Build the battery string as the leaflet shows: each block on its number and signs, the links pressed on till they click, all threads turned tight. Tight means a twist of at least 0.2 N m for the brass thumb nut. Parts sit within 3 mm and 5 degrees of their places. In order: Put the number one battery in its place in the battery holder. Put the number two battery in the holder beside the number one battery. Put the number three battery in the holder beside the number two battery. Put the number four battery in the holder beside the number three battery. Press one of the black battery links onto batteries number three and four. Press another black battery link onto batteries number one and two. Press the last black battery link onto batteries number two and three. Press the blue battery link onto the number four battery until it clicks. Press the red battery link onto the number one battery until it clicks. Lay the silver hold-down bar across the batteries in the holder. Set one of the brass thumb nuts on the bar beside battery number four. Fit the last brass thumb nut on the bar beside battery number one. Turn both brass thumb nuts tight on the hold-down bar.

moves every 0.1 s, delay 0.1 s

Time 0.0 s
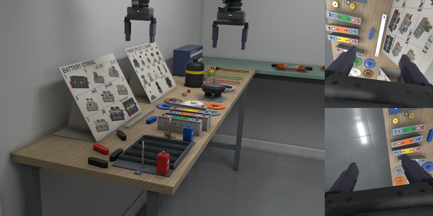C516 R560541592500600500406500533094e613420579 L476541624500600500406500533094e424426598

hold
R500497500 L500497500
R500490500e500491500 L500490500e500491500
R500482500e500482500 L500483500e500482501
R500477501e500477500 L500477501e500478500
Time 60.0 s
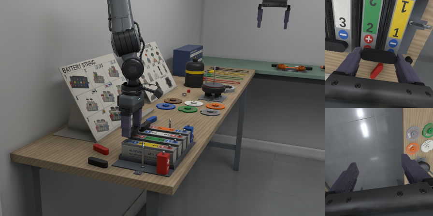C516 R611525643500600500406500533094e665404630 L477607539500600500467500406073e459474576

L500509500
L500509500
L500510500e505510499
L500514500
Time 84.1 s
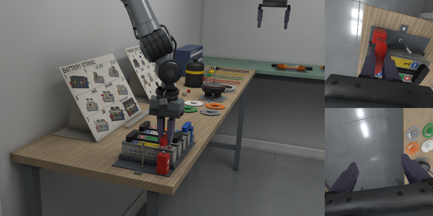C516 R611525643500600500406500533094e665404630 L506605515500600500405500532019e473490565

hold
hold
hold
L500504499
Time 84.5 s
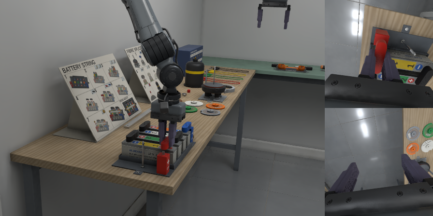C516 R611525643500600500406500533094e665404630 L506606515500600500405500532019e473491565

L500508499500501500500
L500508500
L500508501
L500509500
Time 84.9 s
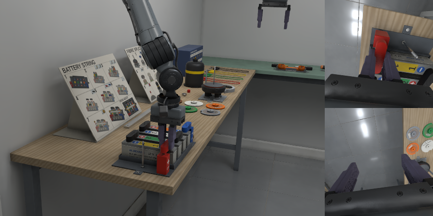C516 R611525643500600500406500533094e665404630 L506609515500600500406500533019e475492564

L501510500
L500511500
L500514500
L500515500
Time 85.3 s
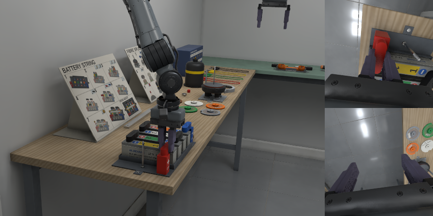C516 R611525643500600500406500533094e665404631 L506610515500600500406500533019e476492564

L500515500
hold
hold
L501509500
L501505500
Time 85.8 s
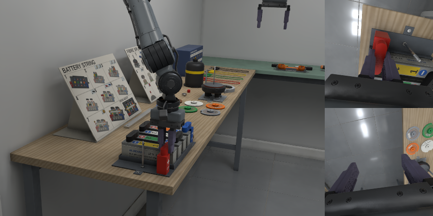C516 R611525643500600500406500533094e665404631 L506611515500600500406500533020e476493563

L501501500
L501499500
L501498500
hold
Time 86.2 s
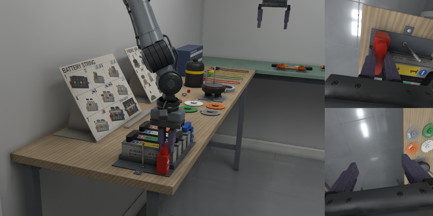C516 R611525643500600500406500533094e665404630 L506611515500600500406500533019e476493563

hold
L501498500500500500512
hold
hold
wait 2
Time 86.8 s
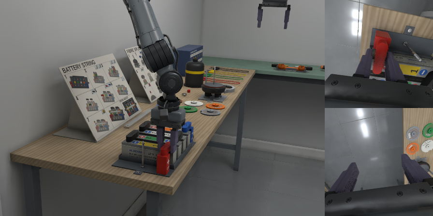C516 R611525643500600500406500533094e665404630 L506611515500600500406500533031e476492563

L499500500
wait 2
L500494500e497500504
L500488500
L499486500
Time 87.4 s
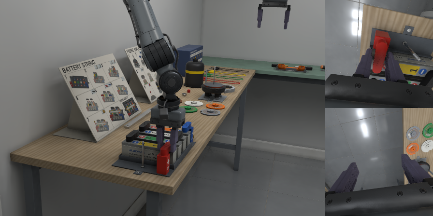C516 R611525643500600500406500533094e665404630 L506609515500600500406500533031e475492564

L500486500
L498491505
L495497513
L490500526
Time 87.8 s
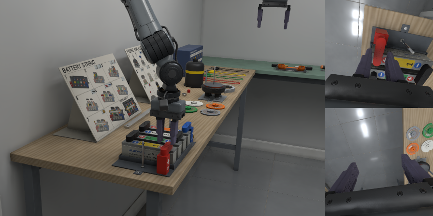C516 R611525643500600500406500533094e665404630 L505604515500600500406500533031e472490566

L484501539
L480501549
L479500554
L478500557
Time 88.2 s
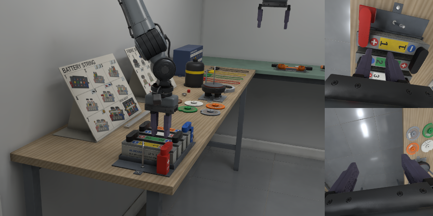C516 R611525643500600500406500533094e665404630 L500604532500600500406500533031e465486578

L477500557e484482543
L477500557
L477500557
L477501556
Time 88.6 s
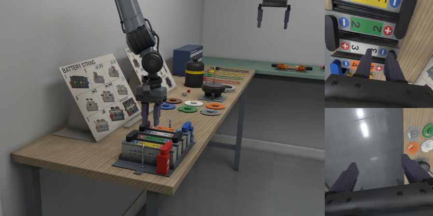C516 R611525643500600500406500533094e665404630 L490604558500600500406500533031e458477596

L478501556
L478500556
L478500556
L477503557
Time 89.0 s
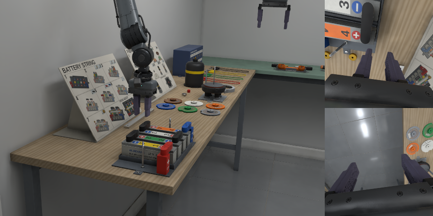C516 R611525643500600500406500533094e665404630 L481604583500600500406500533031e455467610

L478507556
L479515552
L482522545
L488520532
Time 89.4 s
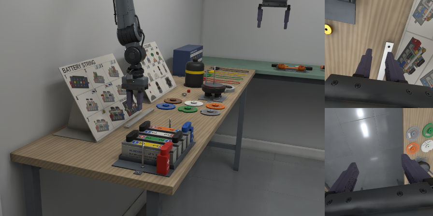C516 R611525643500600500406500533094e665404630 L472607608500600500406500533031e455464617

L493514519
L496507508
L499502502
hold
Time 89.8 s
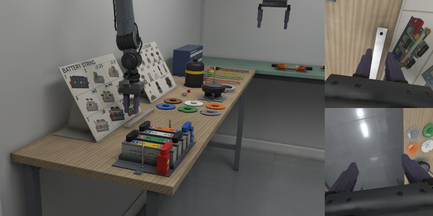C516 R611525643500600500406500533094e665404630 L469614619500600500406500533031e457469617

hold
L502500507
L505500515
L509501529
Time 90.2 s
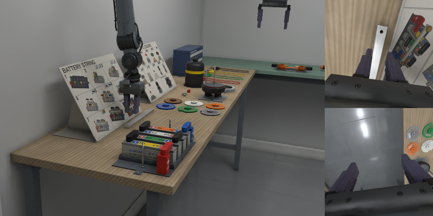C516 R611525643500600500406500533094e665404630 L469614621500600500406500533031e457469617

L513504538
L513510539
L511517533
L507522520
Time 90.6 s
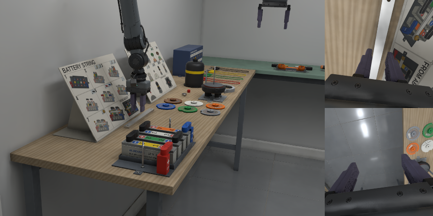C516 R611525643500600500406500533094e665404630 L475617636500600500406500533031e460473620

L503523509500500500469
L500519502
L500512500
L500505500
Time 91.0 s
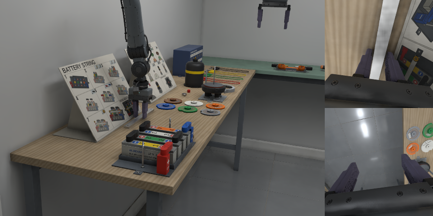C516 R611525643500600500406500533094e665404630 L477626640500600500406500533031e466484620

hold
hold
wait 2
L500494500
L500486500
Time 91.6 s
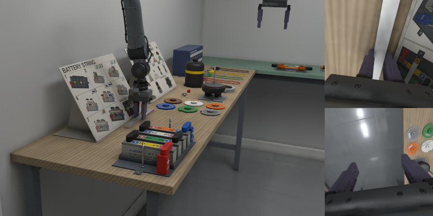C516 R611525643500600500406500533094e665404630 L477626640500600500406500533024e466484620

L499473497e486473506
L501461492
L505456480
L509459465
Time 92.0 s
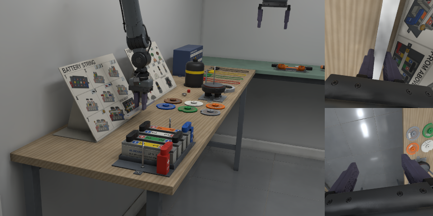C516 R611525643500600500406500533094e665404630 L477613637500600501406500533024e460474621

L513469451
L516481444
L517492440
L516498439
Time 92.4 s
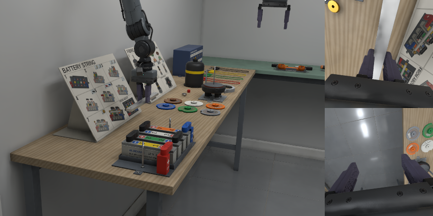C516 R611525643500600500406500533094e665404630 L482601615500600500406500533024e455460620

L517500439
L516500439
L517499439
L516499439
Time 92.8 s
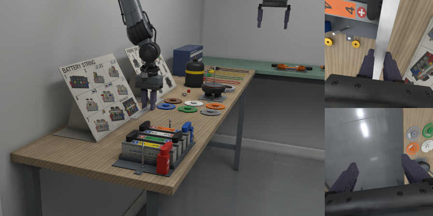C516 R611525643500600500406500533094e665404630 L489601587500600500406500533024e455465613

L516500440
L516500440
L515500444
L513499451e511520472
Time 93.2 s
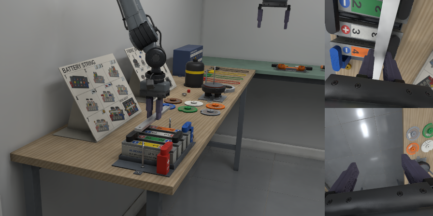C516 R611525643500600500406500533094e665404630 L495601560500600500406500533024e457475600

L510499465
L506500480
L502503491
L500505497
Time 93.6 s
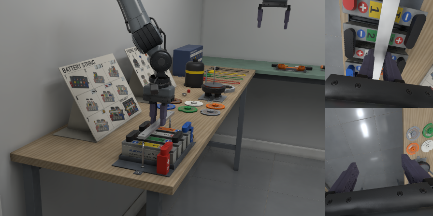C516 R611525643500600500406500533094e665404630 L498601546500600500406500533024e460481590

hold
hold
L500500501
hold
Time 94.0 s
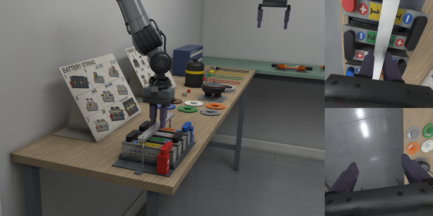C516 R611525643500600500406500533094e665404630 L498602546500600500406500533024e461482589

hold
hold
L500501500
L500503500
L500504500
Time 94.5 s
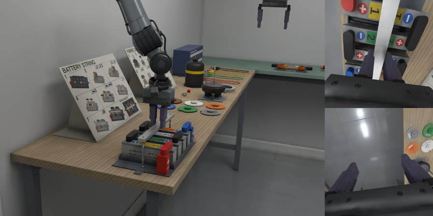C516 R611525643500600500406500533094e665404630 L498603546500600500406500533024e461482589

L500504500
L499504500
L499504500
L500503500
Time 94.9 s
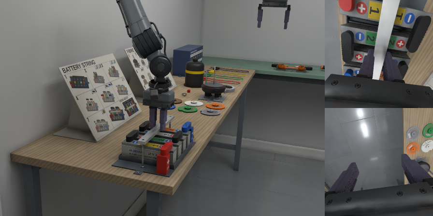C516 R611525643500600500406500533094e665404630 L498605546500600500406500533024e461483588

hold
hold
hold
L500502499
L500506499
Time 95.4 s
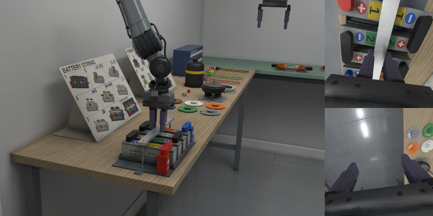C516 R611525643500600500406500533094e665404630 L498606546500600500406500533024e462484588

L500508500
L500507500
L500508500
L500509500
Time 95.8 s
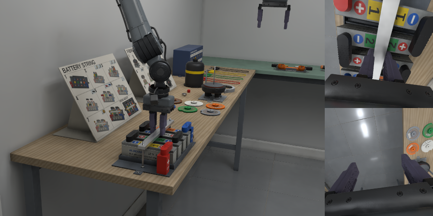C516 R611525643500600500406500533094e665404630 L498610546500600500406500533024e463486587

L500506500
hold
hold
L499503500500500501513
hold
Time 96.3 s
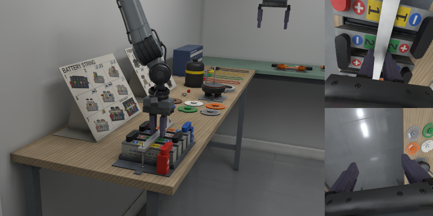C516 R611525643500600500406500533094e665404630 L498611546500600500406500533024e464487586

hold
hold
hold
L502502500
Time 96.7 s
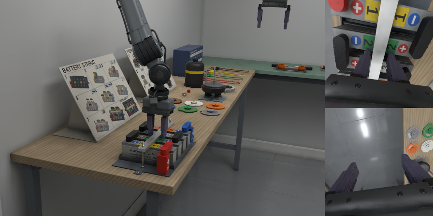C516 R611525643500600500406500533094e665404630 L498611546500600500406500533037e464487586

hold
hold
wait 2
L500502501500500500500
hold
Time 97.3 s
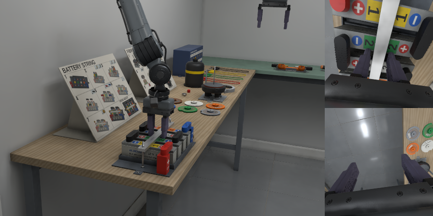C516 R611525643500600500406500533094e665404630 L498611546500600500406500533037e464487586

hold
L500496500500500501506
L501489500
L501480501
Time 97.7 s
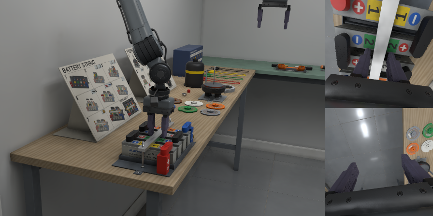C516 R611525643500600500406500533094e665404630 L498610546499600500406499533037e463486587

L504476505
L510482515
L519491526
L528498537
